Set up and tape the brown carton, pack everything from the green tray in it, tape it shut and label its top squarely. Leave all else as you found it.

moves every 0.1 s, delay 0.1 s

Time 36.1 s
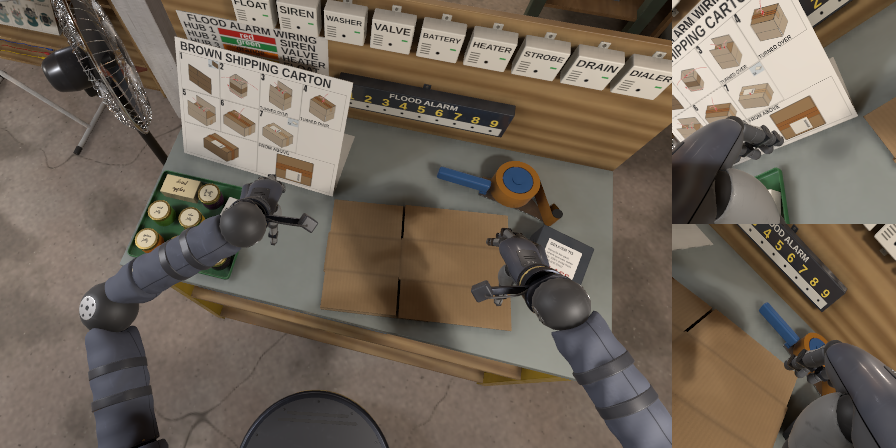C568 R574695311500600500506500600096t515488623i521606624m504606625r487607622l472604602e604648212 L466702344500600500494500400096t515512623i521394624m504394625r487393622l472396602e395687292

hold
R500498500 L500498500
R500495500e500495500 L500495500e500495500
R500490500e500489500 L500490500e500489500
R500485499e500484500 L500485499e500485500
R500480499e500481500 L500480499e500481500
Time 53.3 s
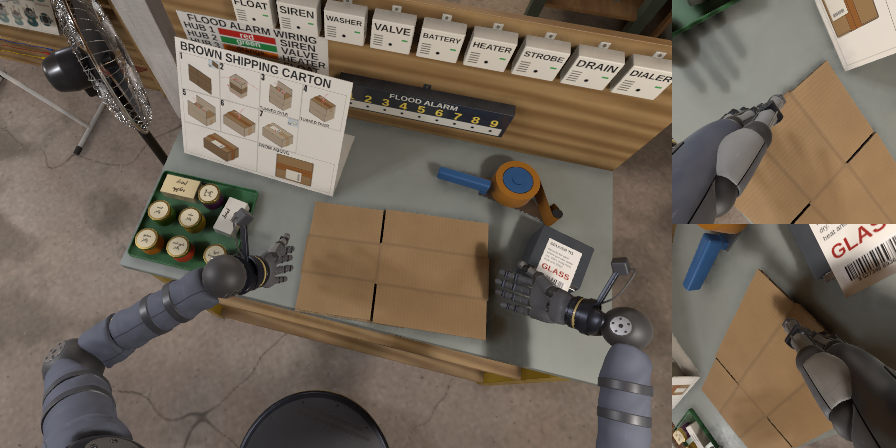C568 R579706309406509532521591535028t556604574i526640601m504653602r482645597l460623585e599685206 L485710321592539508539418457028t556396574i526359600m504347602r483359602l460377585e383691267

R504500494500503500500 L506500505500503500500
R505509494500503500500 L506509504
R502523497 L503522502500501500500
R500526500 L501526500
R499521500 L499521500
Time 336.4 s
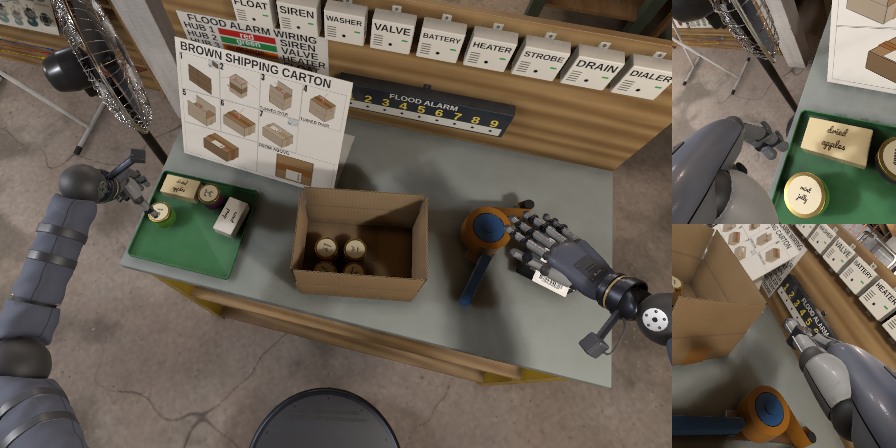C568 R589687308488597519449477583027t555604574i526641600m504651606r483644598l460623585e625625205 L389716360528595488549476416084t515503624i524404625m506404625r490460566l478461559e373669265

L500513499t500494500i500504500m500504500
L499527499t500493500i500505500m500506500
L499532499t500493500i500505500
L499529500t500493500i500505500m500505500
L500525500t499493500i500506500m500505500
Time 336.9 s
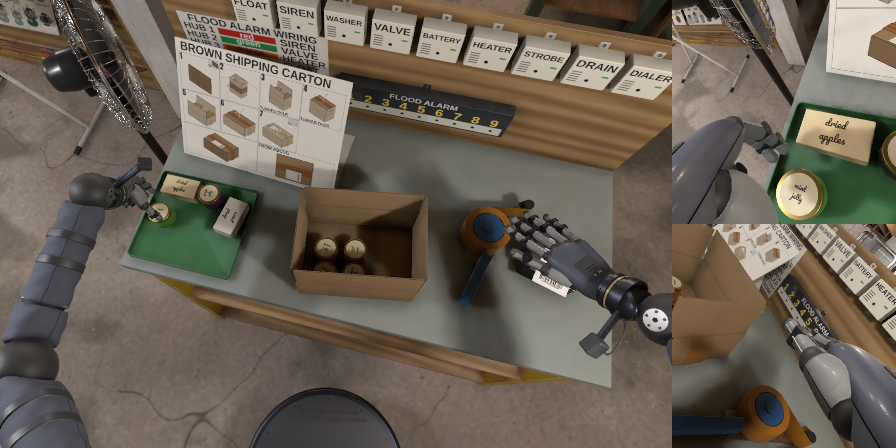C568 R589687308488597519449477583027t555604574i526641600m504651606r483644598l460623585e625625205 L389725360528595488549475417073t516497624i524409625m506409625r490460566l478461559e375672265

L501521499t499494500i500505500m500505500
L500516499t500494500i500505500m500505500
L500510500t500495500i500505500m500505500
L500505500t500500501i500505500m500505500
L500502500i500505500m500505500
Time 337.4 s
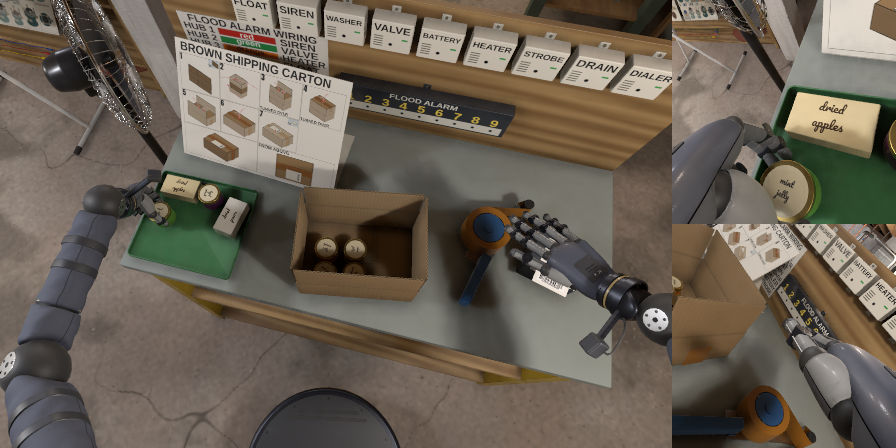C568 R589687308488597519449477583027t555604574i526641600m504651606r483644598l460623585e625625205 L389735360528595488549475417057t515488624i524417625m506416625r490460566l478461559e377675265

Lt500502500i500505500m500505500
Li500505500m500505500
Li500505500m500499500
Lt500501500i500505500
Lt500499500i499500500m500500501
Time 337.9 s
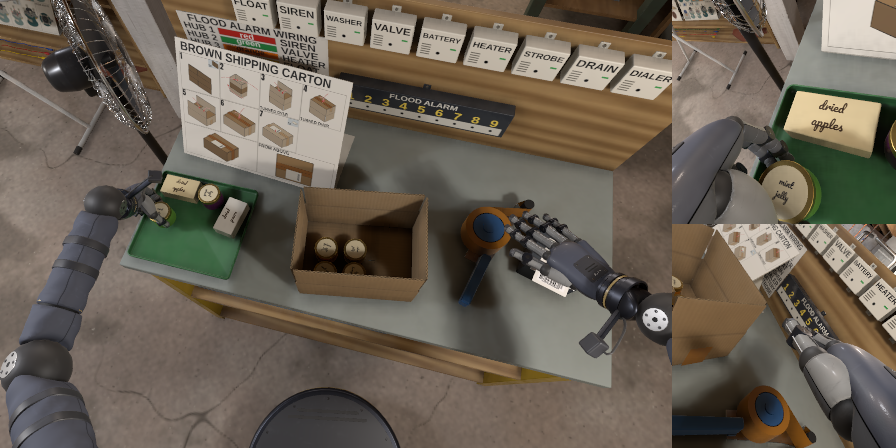C568 R589687308488597519449477583027t555604574i526641600m504651606r483644598l460623585e625625205 L389736360527595488549476417053t515491624i524424625m506421625r490460566l478461559e378676265

Lt501491500i499502500m500505500
Lt501484499i499505499m500508499r500500497l501499498
Lt501481498i500508499m500509498
Li500509499l501499497
L500499500t501482497i499511498m500510497r500500497
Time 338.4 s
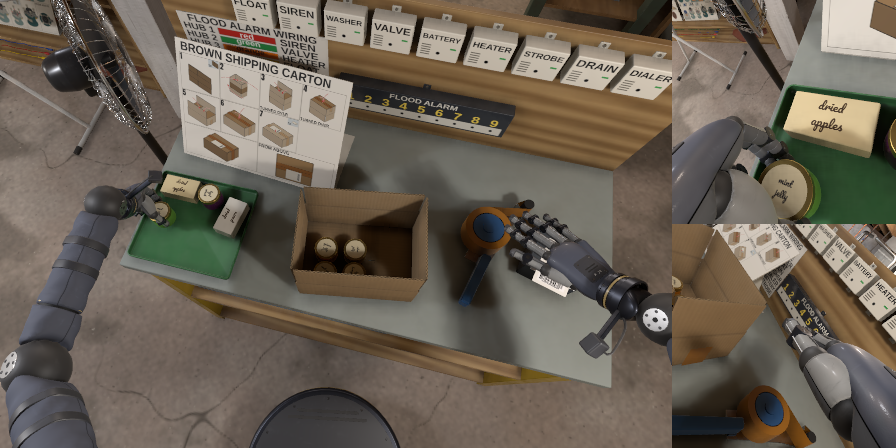C568 R589687308488597519449477583027t555604574i526641600m504651606r483644598l460623585e625625205 L389736360527595488549476416048t515487624i524425625m506423626r490459563l479460557e378676265

L500494500l500500498
L500487500r500500497l500500498
L503475499500501500500t501483498r500500497l500500498
L510465497499503500500e491487500
L521463493498507499500r500499497l500499498e492487500
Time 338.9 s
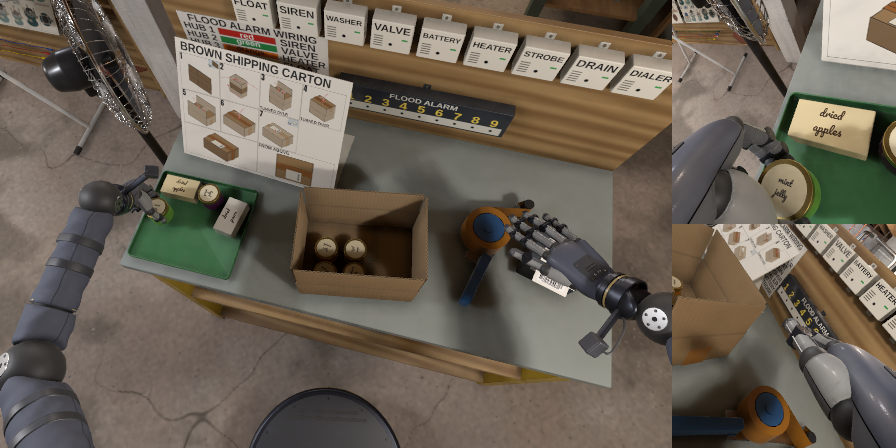C568 R589687308488597519449478583027t555604574i526641600m504651606r483644598l460623585e625625205 L390728359527595488548475416047t515487624i524425625m506423625r491460559l479460554e376674264

L533466488498511499500e495491500
L544468485497513499500e498493502
L551468483497515498500r499499499l500499499
L556468482497517498500
L559466482497519498500
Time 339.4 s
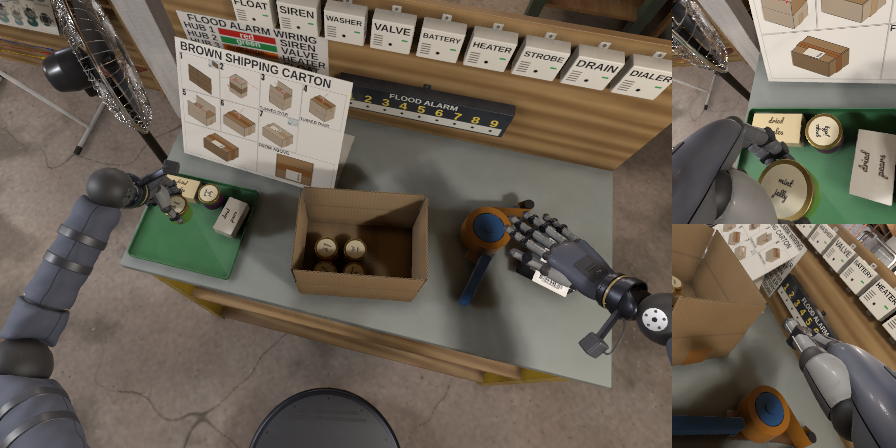C568 R589687308488597519449478583027t555604574i526641600m504651606r483644598l460623585e625625205 L411710352525594478528471408047t515487624i524425625m506423625r490458557l478459552e374669265

L562466481497519498500r500499499l500500499
L565466482498520498500
L567468482498520498500
L568470482499521498500e529493526
L570473482500521498500e534492527
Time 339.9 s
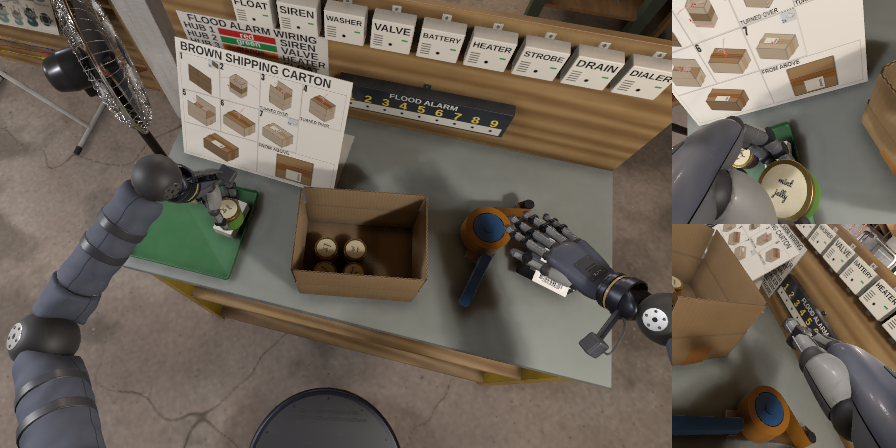C568 R589687308488597519449478583027t555604574i526641600m504651606r483644598l460623585e625625205 L446693341517593467492468406047t515487624i524425625m506423625r490457556l478459551e383667275

L571476482500521499500e540493527
L571480482501522499500e544494525
L571484482501522499500e546493522
L570489481502522499500
L568494481503522498500
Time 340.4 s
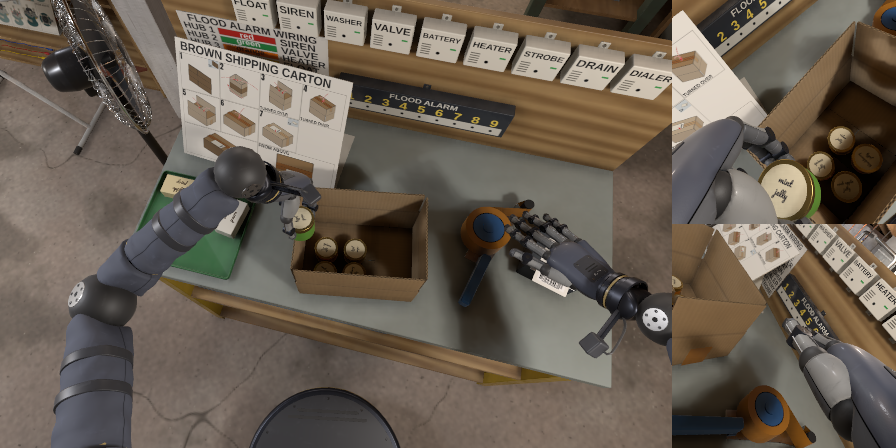C568 R589687308488597519449478583027t555604574i526641600m504651606r483644598l460623585e625624205 L484682331504593463454469417047t515487624i524425625m506423625r490457556l478459551e405663289

L565498481503522498500
L561502481503521499500
L554507482503518499500
L545514485503515499500
L529526490503511499500
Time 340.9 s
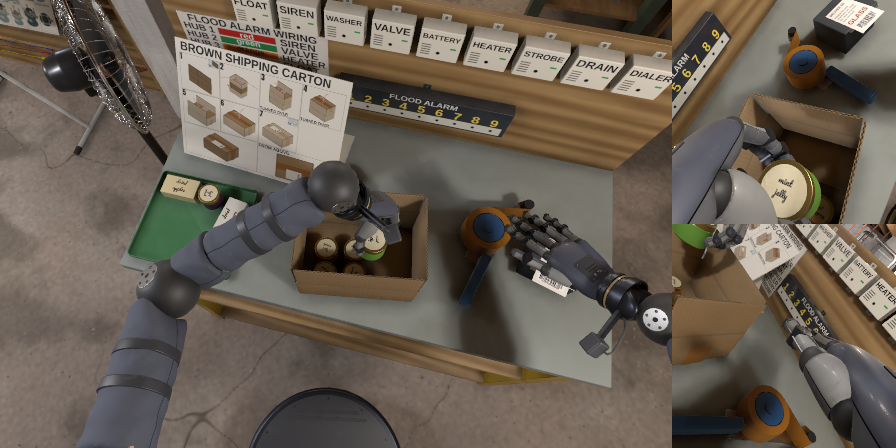C568 R589687308488597519449478583027t555604574i526641600m504651606r483644598l460623585e625624205 L517683321492595469426474439047t515487624i524425625m506423625r490457556l478459551e431661294

L515537495502506499500
L505544498
L500547500
L499549500
L499549500e495520490
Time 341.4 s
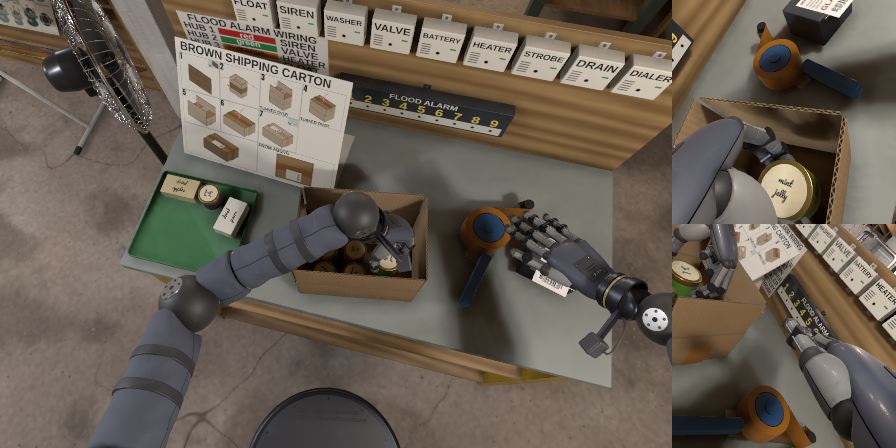C568 R589687308488597519449478583027t555604574i526641600m504651606r483644598l460623585e625624205 L523706319490595472421475444047t515487624i524425625m506423625r490457556l478459551e437671290

L500549500e497518490
L499547500e500518489
L500540499e501515490
L500530499
L500520499
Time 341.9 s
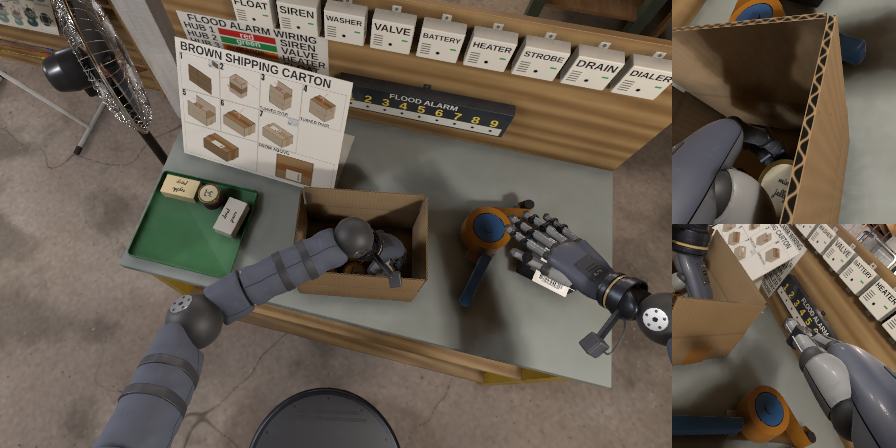C568 R589687308488597519449477583027t555604574i526641600m504651606r483644598l460623585e625624205 L523730319490595472421475444047t515487624i524425625m506423625r490457556l478459551e436680285

L500512500
L499506500
hold
hold
Lt500491499i500505499m500505499
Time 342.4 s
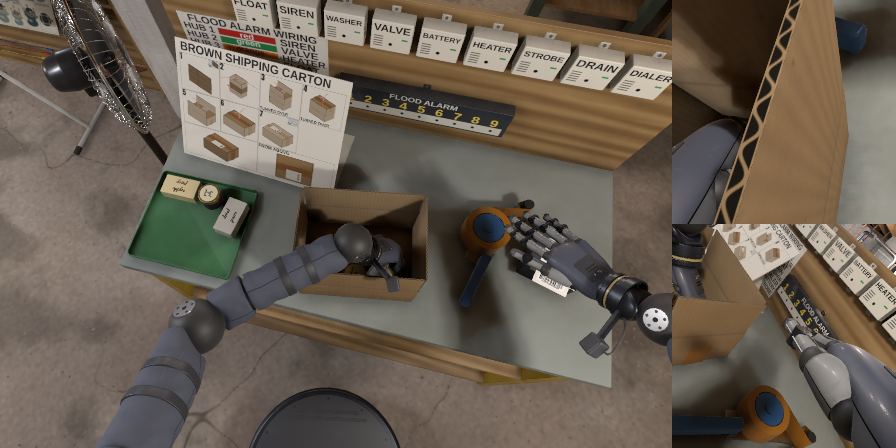C568 R589687308488597519449477583027t555604574i526641600m504651606r483644598l460623585e625624205 L523735319490596472421476444047t515487624i524425625m506424625r490457556l478459551e437683283

Lt500501500i500501500m500501500
Lt500502500i500498500m500498500
Lt500502500i500497500m500497500
Lt500503500i500496500m500496500
Lt500507500i500490500m500492500r500501502l500501501
Lt501514500i500483500m500485500r500503503l501503503
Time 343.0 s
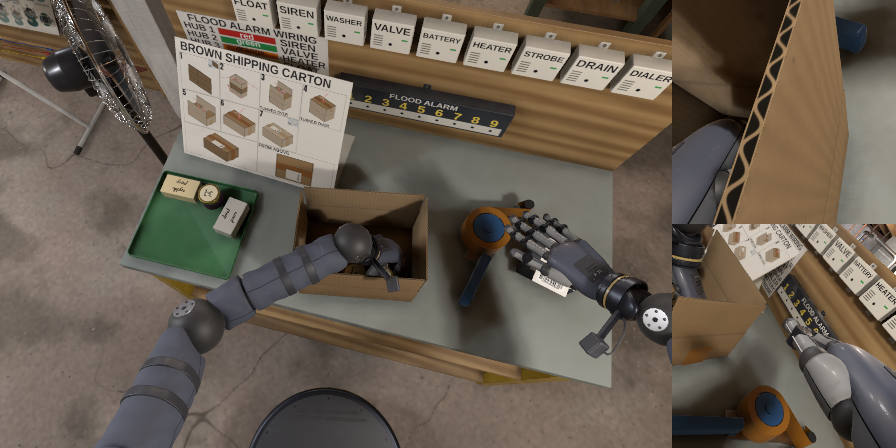C568 R589687308488597519449477583027t555604574i526641600m504651606r483644598l460623585e625625205 L523735319490596472421476444054t514490624i524422625m506420625r490457556l478459551e437683283

Lt501511500i500484500m500485500r500502506l501502505
Lr500501504
Lt500501500
Lr500500502l500499503
Lr500500502
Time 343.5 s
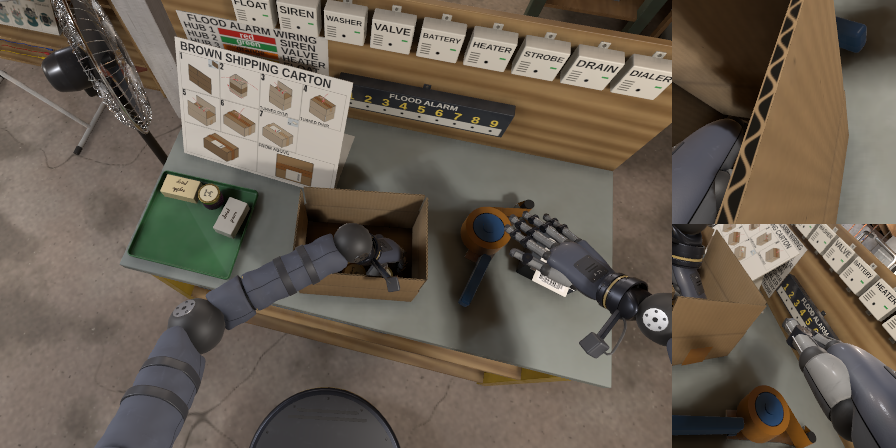C568 R589687308488597519449477583027t555604574i526641600m504651606r483644598l460623585e625625205 L523735319490596472421476444084t515503624i524404626m507404625r490460561l479461556e437683283

L500494500r500500502l500500503
L500484500r500500502
L500471500r500500502
L500459500r500500502
L500452500
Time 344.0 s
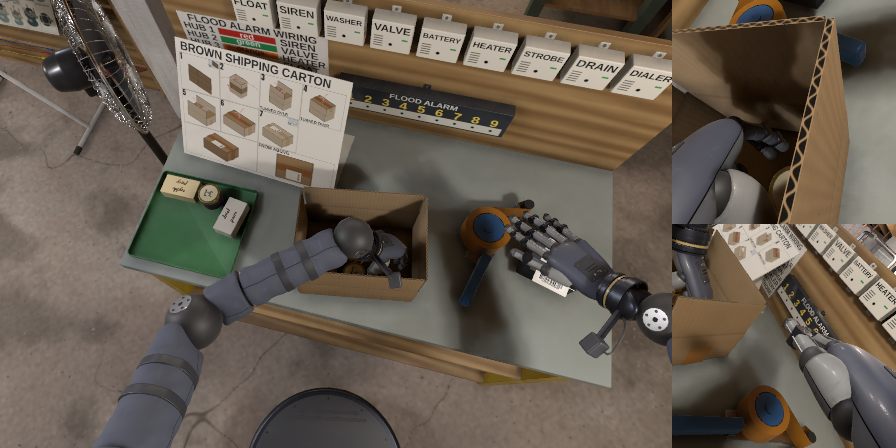C568 R589687308488597519449477583027t555604574i526641600m504651606r483644598l460623585e625625205 L523726319491596472421476444084t515503624i524404626m507403625r490460565l478461559e436681284

L500450500
L500450500
L500451500
L497452501500499500500e501475512
L493454503500497500500
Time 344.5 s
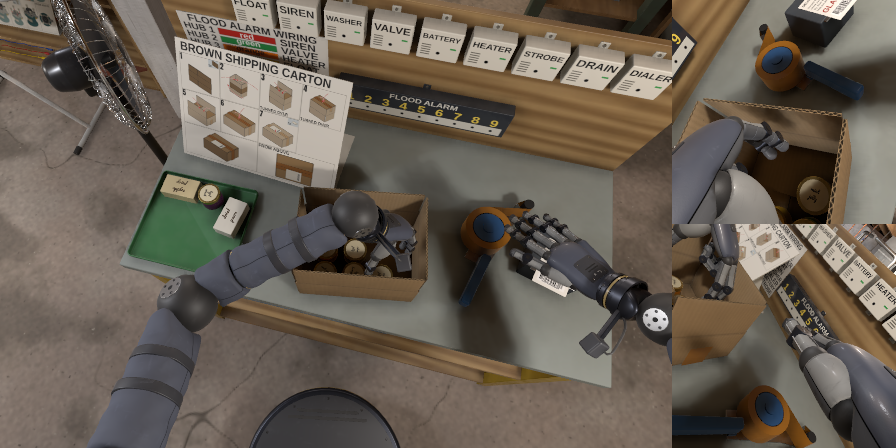C568 R589687308488597519449477583027t555604574i526641600m504651606r483644598l460623585e625625205 L523699319491596472421476444084t515503624i524404626m507403625r490460566l478461559e436670290

L483462510500492500500
L469471517501486500500
L454481524501480501500
L443489528501476501500
L437497530502475501500
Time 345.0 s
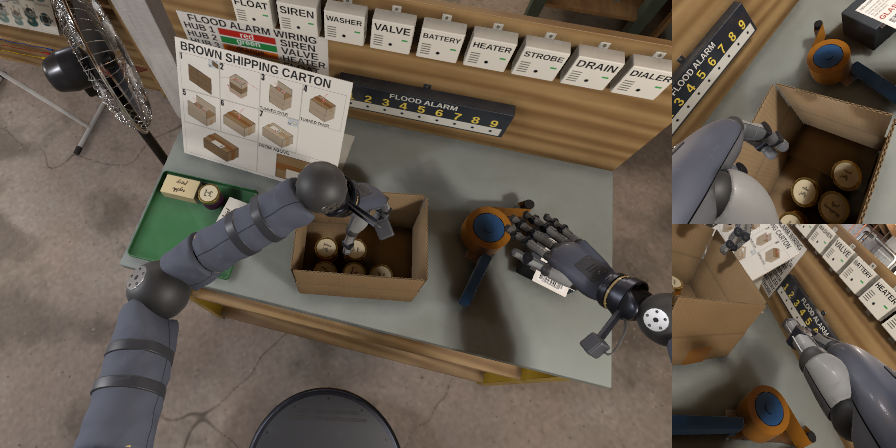C568 R589687308488597519449477583027t555604574i526641600m504651606r483644598l460623585e625625205 L507682328497596473438477425084t515503624i524404626m507403625r490460566l478461559e427662294

L434504531502476501500
L432511532502477502500
L431517532502478502500e458502486
L432523533501479501500
L433526534501480501500
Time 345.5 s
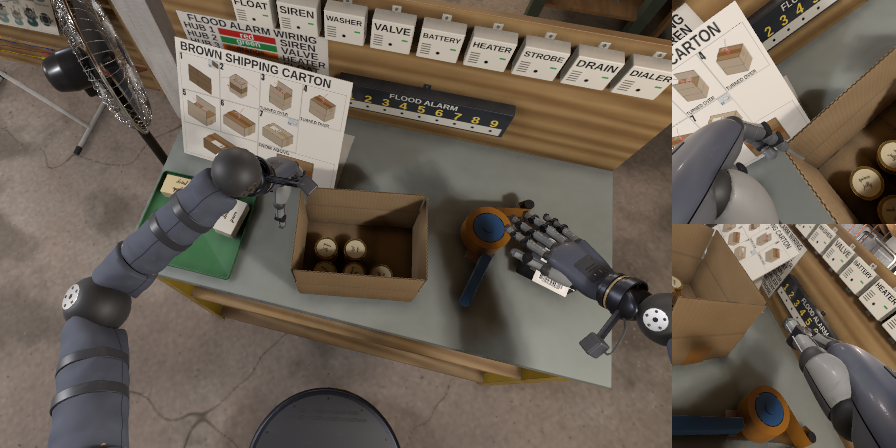C568 R589687308488597519449477583027t555604574i526641600m504651606r483644598l460623585e625625205 L471687345507597477477479405084t515503624i524404626m507403625r490460566l478461559e403664288

L435529532501482502500
L437531531502483502500
L440533530502484502500
L443533528502485501500
L447532526501486501500
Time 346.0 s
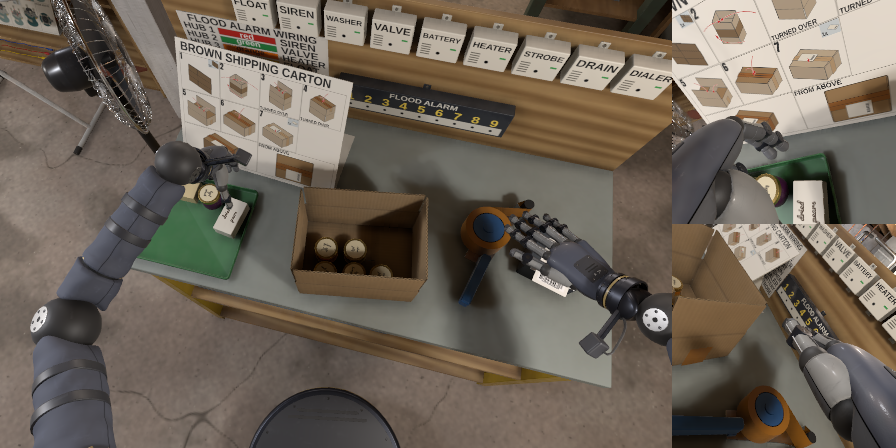C568 R589687308488597519449477583027t555604574i526641600m504651606r483644598l460623585e625625205 L436704363512598482510481402084t515503624i524404626m507403625r490460566l478461559e391667281

L450532524501487501500e498501498
L463524517501490501500
L483511508
hold
L502499499501500501500
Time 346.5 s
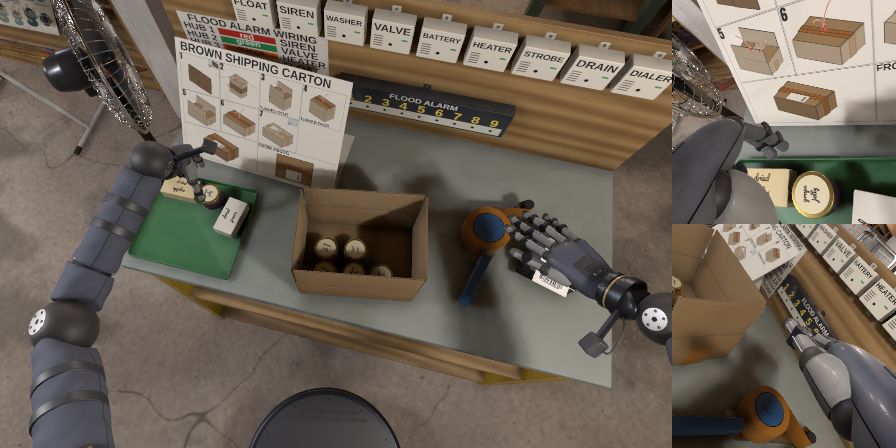C568 R589687308488597519449478583027t555604574i526641600m504651606r483644598l460623585e625625205 L417716372514598485526482405084t515503624i524404626m507403625r490460566l478461559e390668280

hold
L500500500
L500504501500503500500t500495500i500504500m500505500
L501510501500508500500
L501515500500512500500t500495500i500504500m500505500
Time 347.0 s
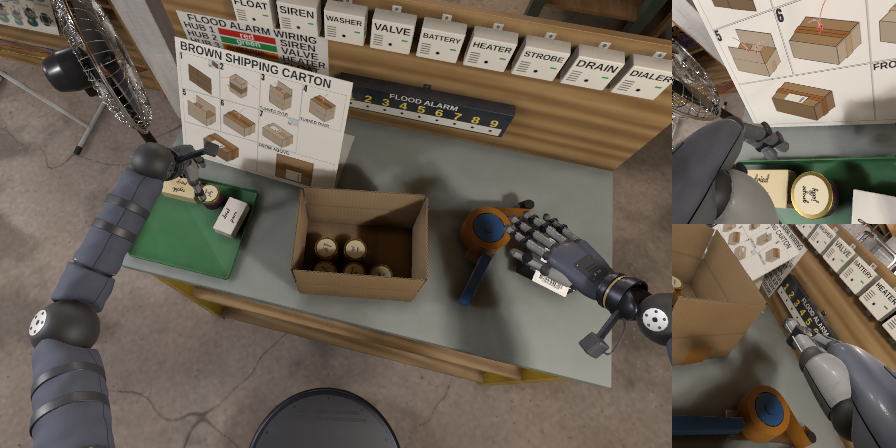C568 R589687308488597519449477583027t555604574i526641600m504651606r483644598l460623585e625625205 L418717372512598485523482404079t515500624i524406626m506406625r490460566l478461559e390668280

L501516500500513500500t500495500i500504500m500505500
L501518500500509500500t500495500i500504500m500505500
L500524500500504500500t500495500i500504500m500505500
L500527500t500495500i500504500m500505500
L500524500t500496500i500505500m500505500
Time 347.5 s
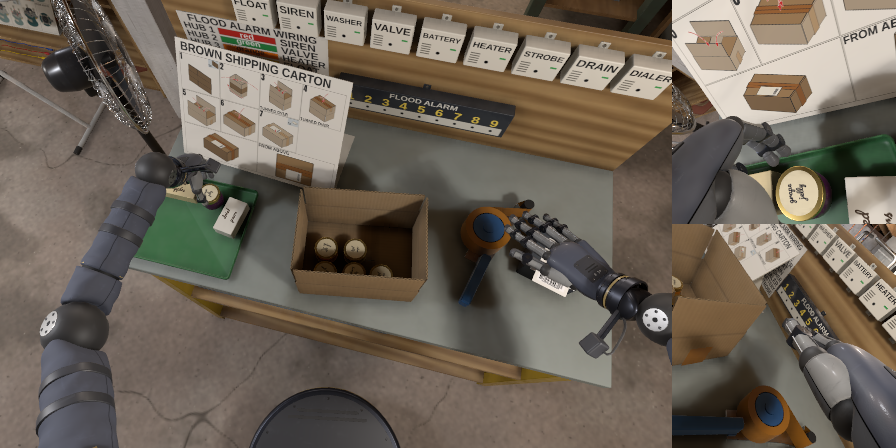C568 R589687308488597519449477583027t555604574i526641600m504651606r483644598l460623585e625625205 L418728372510598483508482402065t515493624i524412626m506413625r490460566l478461559e392671279

L500518499t500496500i500505500m500505500
L500513499t500496500i500505500m500505500
L499507500501500500500t500496500i500505500m500505500
L500503500t500501500i500505500m500505500
Li500505500m500505500
